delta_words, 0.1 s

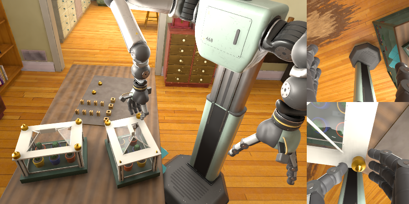R -24 674 773, -1 100 1, -58 -2 81, 36, tips 0 -27 145, 23 26 146, 0 26 147, -23 26 146. L 321 470 364, 1 100 0, -91 0 41, 126, tips 0 76 145, 23 -74 147, 0 -74 147, -23 -74 147. Base. Camera 847, 4 61 79, 100 -6 0

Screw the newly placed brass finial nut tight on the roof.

R right 1 down 2 away 1 ccw 27 open 1t500499500i500500500m500500500r500499500 L right 0 B500500500
